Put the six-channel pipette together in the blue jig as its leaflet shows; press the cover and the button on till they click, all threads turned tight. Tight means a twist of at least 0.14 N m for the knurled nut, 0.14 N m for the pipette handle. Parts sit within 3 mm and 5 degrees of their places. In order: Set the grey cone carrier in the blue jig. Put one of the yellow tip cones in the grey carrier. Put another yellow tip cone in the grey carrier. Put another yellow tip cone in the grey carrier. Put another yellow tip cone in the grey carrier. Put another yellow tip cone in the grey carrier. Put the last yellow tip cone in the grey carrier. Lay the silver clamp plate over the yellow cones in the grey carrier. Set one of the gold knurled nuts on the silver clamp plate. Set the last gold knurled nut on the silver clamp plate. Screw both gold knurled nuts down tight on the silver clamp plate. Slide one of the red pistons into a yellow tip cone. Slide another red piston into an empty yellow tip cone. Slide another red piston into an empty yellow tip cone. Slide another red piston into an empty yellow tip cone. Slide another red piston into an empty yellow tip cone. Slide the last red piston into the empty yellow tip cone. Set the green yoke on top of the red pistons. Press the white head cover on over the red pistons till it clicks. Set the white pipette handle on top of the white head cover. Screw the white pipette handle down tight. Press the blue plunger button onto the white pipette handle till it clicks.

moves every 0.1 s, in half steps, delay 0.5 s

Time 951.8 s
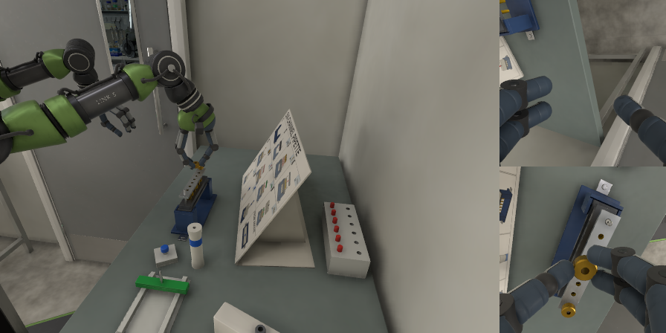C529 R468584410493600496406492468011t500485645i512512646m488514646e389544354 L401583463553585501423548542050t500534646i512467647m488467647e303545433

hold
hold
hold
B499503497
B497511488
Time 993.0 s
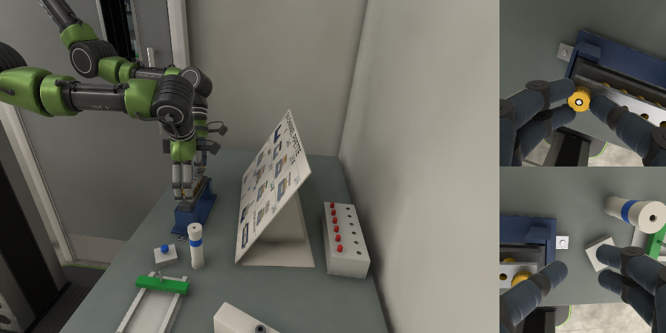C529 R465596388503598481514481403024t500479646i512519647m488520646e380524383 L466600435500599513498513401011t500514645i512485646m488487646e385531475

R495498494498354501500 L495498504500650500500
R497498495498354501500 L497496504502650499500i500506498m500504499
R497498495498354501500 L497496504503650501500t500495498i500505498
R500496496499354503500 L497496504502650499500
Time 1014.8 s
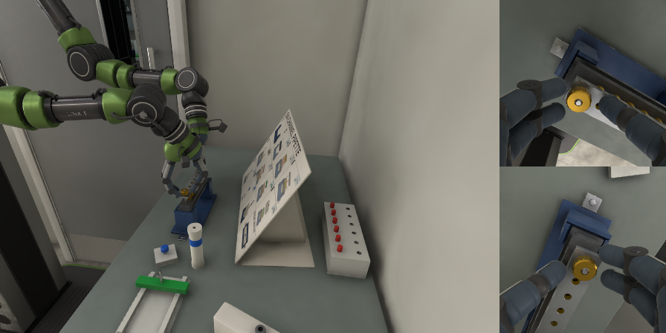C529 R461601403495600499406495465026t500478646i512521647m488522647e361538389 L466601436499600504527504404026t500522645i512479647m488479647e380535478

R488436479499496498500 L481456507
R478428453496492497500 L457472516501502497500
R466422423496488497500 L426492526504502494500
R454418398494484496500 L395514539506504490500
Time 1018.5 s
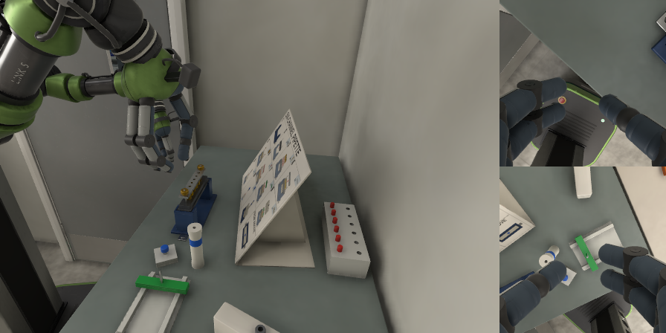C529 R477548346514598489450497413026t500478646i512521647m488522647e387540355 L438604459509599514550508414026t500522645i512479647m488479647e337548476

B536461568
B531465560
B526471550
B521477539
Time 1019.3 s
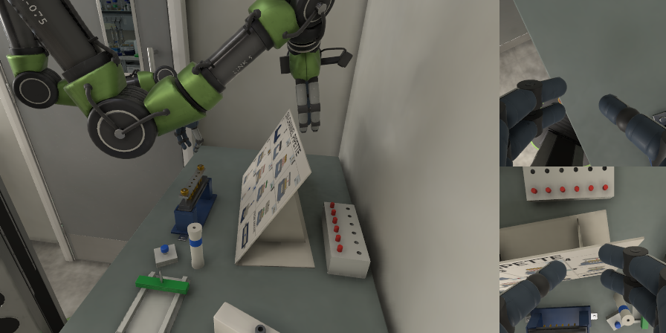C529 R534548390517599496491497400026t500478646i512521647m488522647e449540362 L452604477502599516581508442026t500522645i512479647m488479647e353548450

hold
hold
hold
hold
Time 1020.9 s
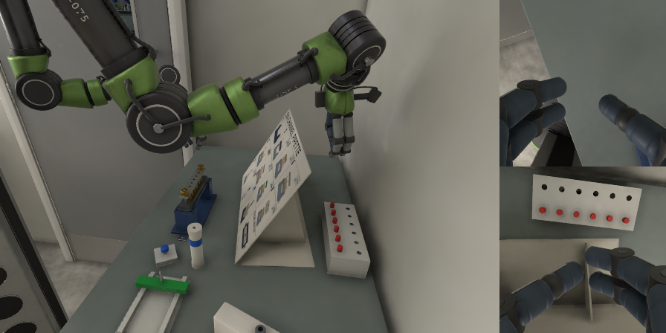C529 R552568391511599497507497400004t500490642i512511645m488513644e464539364 L452604481501599516585508448026t500522645i512479647m488479647e358548446

R481586438498488506500
R485564452499492504500
R491538471499496502500
hold
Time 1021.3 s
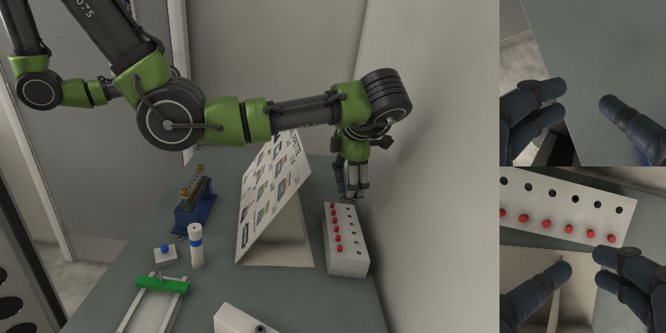C529 R556589379504600497519497402017t500482645i512516646m488517647e470536360 L453604481501599516585508448026t500522645i512479647m488479647e358548446

R495502496
hold
hold
hold
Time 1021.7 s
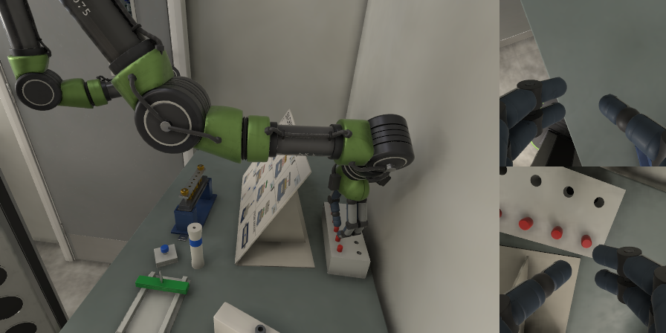C529 R554603369501600497525497403017t500482645i512516646m488517647e472535356 L452604481501599516585508448026t500522645i512479647m488479647e358548446

hold
R497498501
hold
R497498503
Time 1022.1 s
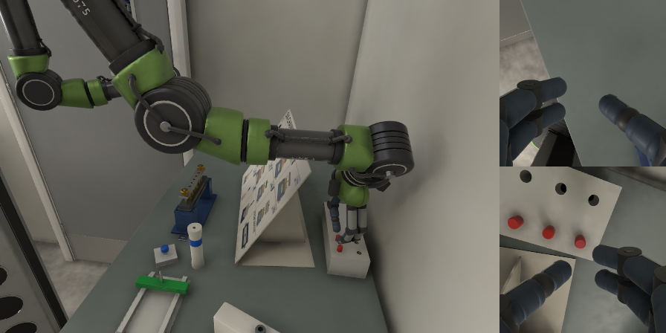C529 R554605368501600497526497403017t500482645i512516646m488517647e472535356 L452604481501599516585508448026t500522645i512479647m488479647e358548446

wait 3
R498520499
R500542500
R500558500
R500558500
R497540501
hold
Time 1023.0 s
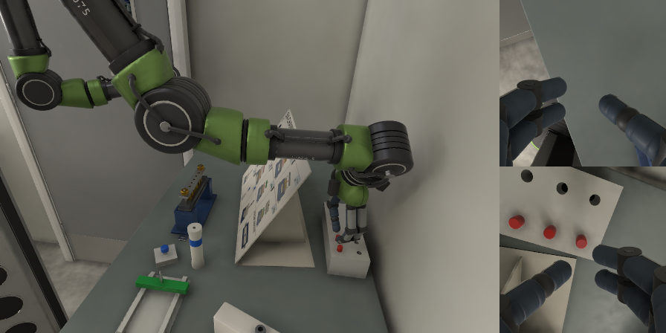C529 R554605368501600497526497403017t500482645i512516646m488517647e472535356 L452604481501599516585508448026t500522645i512479647m488479647e358548446

hold
hold
hold
hold
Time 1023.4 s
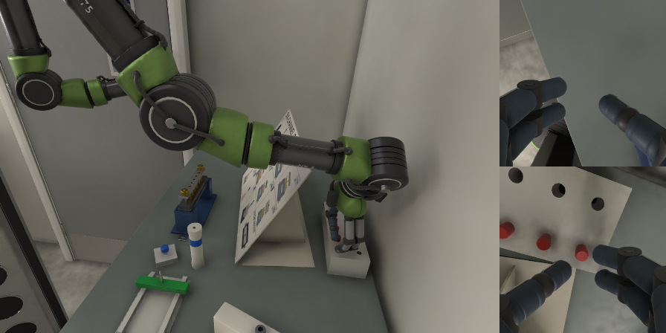C529 R554613368501600497526497403017t500482645i512516646m488517647e475533356 L452604481501599516585508448026t500522645i512479647m488479647e358548446

R498500499t500504501i500496501m500495500
hold
Rt500505500i500495500m500494500
R499502497t500503499i500498499m500498499
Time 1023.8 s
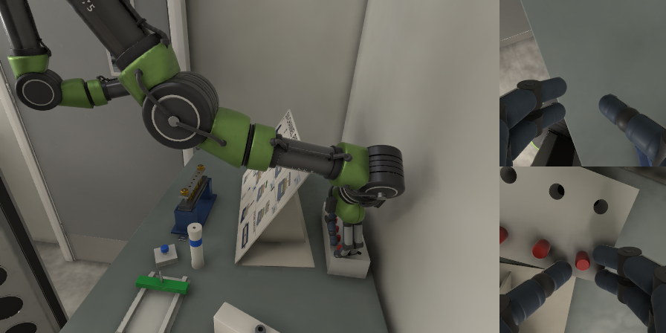C529 R554615368501600497526497403017t500483645i512516646m488517647e475533356 L452604481501599516585508448026t500522645i512479647m488479647e358548446

Rt500505498i500496499m500497499
Rt500505498i500497499m500497499
Rt500504499
hold
hold
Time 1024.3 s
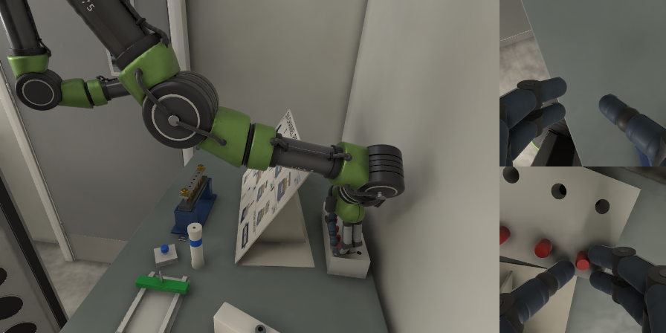C529 R554615369501600497526497403010t500485646i512513647m488512647e475533356 L452604481501599516585508448026t500522645i512479647m488479647e358548446

R498476499i500497499
R498450499
R498408499
R496380501
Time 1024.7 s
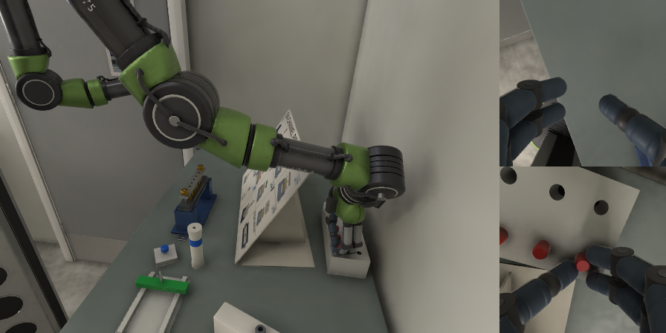C529 R554615368501600497526497403005t500488645i512511646m488509646e475533356 L452604481501599516585508448026t500522645i512479647m488479647e358548446

R497362501
R496366501500498500500
R502392501499498497500
R508422503498494495500
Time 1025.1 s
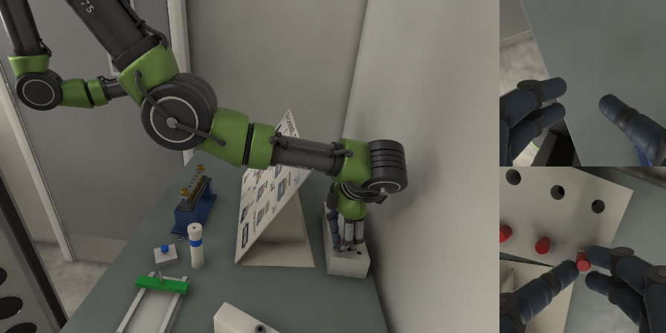C529 R554611368501600497526497403005t500488645i512511647m488509646e474533356 L453604481501599516585508448026t500522645i512479647m488479647e358548446

R523448508496488486500
R539458516493480476500
R551458524490470469500
R556452533487460464500
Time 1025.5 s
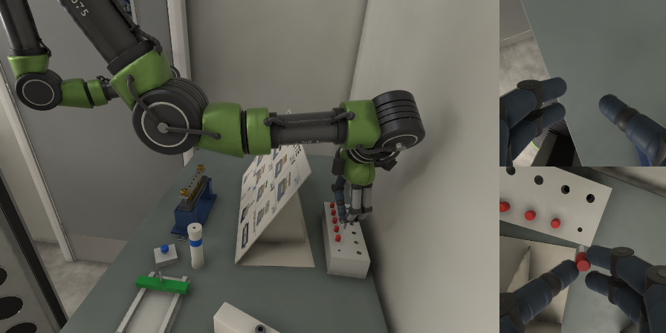C529 R554590368502600497526496404005t500488645i512511647m488509646e471535356 L452604481501599516585508448026t500522645i512479647m488479647e358548446

R555444543487450459500
R552436550486444457500
R541434557485442459500
R530434559486442461500
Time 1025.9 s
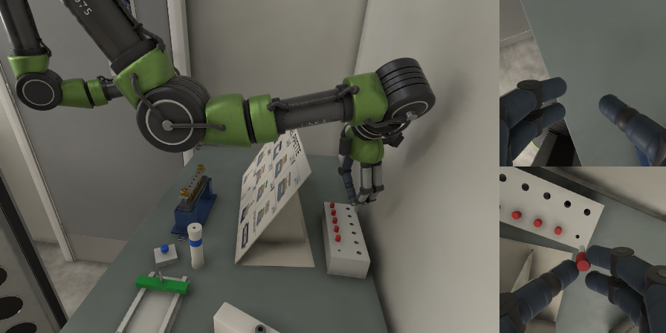C529 R559581370510599495533492406005t500488645i512511647m488509646e472535357 L453604481501599517585508448026t500522645i512479647m488479647e358548446

R515438565487444464500
R502442566487444466500
R487452572487444466500
R475458578484442467500
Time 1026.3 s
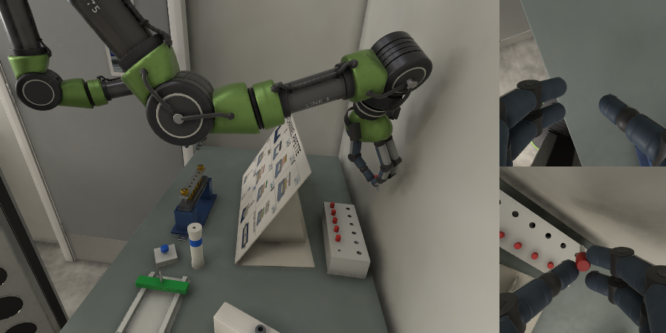C529 R569572376534594493554475419005t500488645i512511647m488509646e474533360 L452604481501599517585508448026t500522645i512479647m488479647e358548446

R461470588484438467500
R450478595482434466500
R437484601482428466500
R428486602480426465500
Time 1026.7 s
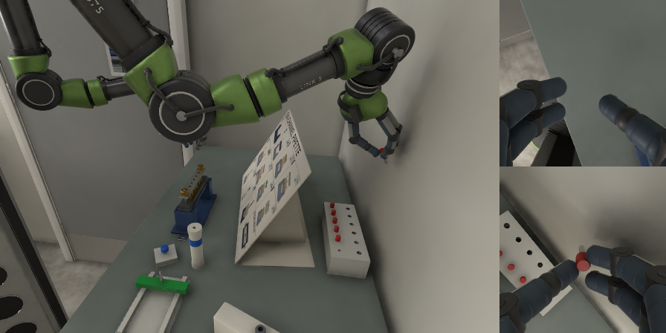C529 R572562387554584501569456442005t500488645i512511647m488509646e473534364 L452604481501599517585508448026t500522645i512479647m488479647e358548446

R420490599482428468500
R417492592481430470500
R416492583482434472500
R414492576481436474500
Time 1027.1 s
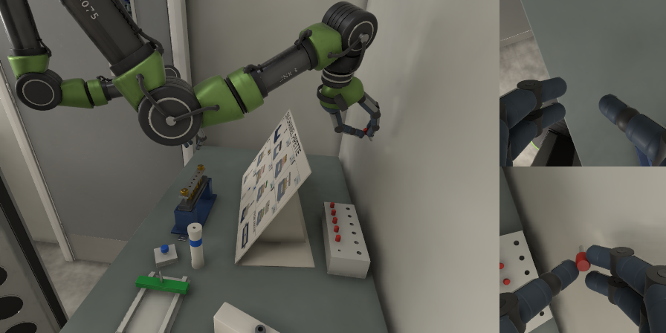C529 R567557402566573515574438474005t500488645i512511647m488509646e467537368 L452604481501599516585508448026t500522645i512479647m488479647e358548446

R409494572481436476500
R401496569479434476500
R391498568476432477500
R384498563476430477500
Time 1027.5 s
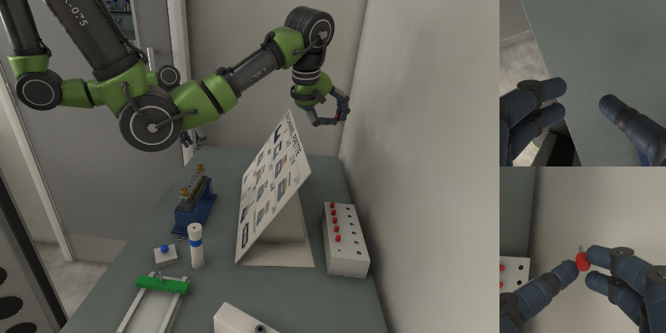C529 R555555419568564536565424510005t500488645i512511647m488509646e456542370 L452604481501599516585508448026t500522645i512479647m488479647e358548446

R380498557474430476500
R382500547476432479500
R387502539475436481500
R392504530476440483500
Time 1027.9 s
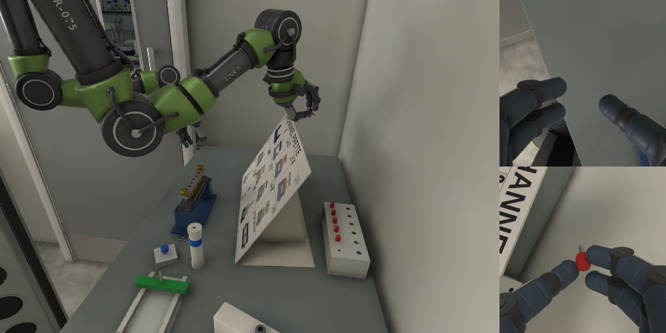C529 R539554431560559553544420540005t500488645i512511647m488509646e447544370 L452604481501599516585508448026t500522645i512479647m488479647e358548446

R394506524474442482500
R392506517474442484500
R386506511472440484500
R382506505470436483500
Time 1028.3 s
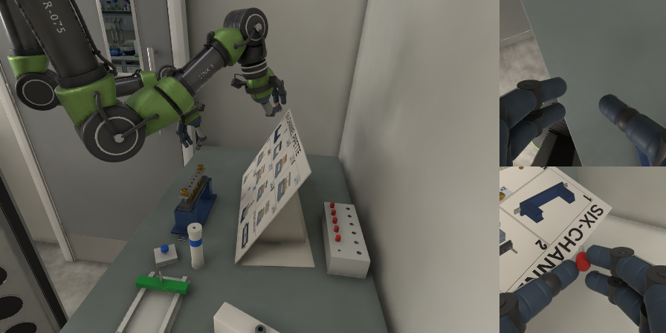C529 R520554441545561565513423563005t500488645i512511647m488509646e438546368 L452604481501599516585508448026t500522645i512479647m488479647e358548446

R381508496468436482500
R385510489467436484500
R394516482467440486500
R407522476469444487500
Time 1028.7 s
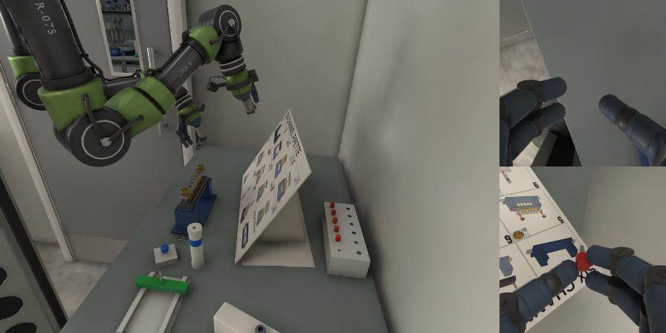C529 R502555445528568568482434573005t500488645i512511647m488509646e432548366 L452604481501599516585508448026t500522645i512479647m488479647e358548446

R420532470469450487500
R430540463470452489500
R442550454468452489500
R450556444466452488500
